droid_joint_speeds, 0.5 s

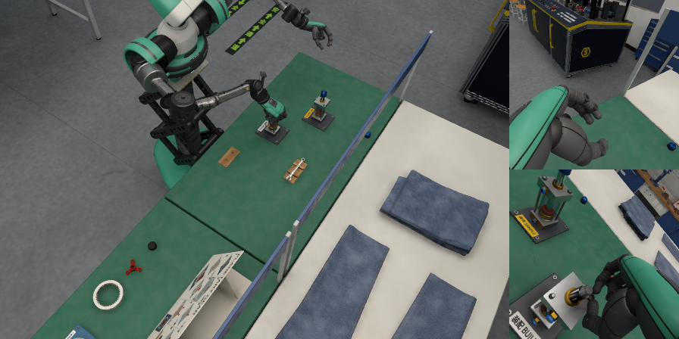R joints 98 23 -103 98 56 -61 69, 523 40 133, -1 -1 -100, 95 32 -1, 3, tips 18 33 105, 19 57 108, 7 45 62, -10 42 56, -22 42 51. L joints 58 99 -55 121 41 -53 131, 525 453 271, 70 -26 -67, -34 -94 1, 30, tips 15 -24 124, 24 -69 125, 6 -70 125, -10 -40 66, -21 -40 59. Torso joints 271. Base. Camera 1119 -1020 1574, -30 46 -84, 82 57 2

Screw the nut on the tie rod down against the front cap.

[-0.15, 0.09, 0.18, -0.40, 1.30, 0.44, -2.59, 0.93, 0.000, 0.000, 0.000, 0.000, 0.008, 0.000, 0.000, -0.001, 0.022, 0.001, -0.006, 0.012, 0.000, -0.005, 0.015, 0.00, 0.00, 0.00, 0.00, 0.01, 0.00, 0.00, 0.68, 0.000, 0.000, 0.000, 0.000, 0.000, 0.000, 0.000, 0.000, 0.000, 0.000, 0.000, 0.000, 0.000, 0.000, 0.000, -0.002, 0.000, 0.000, 0.000]
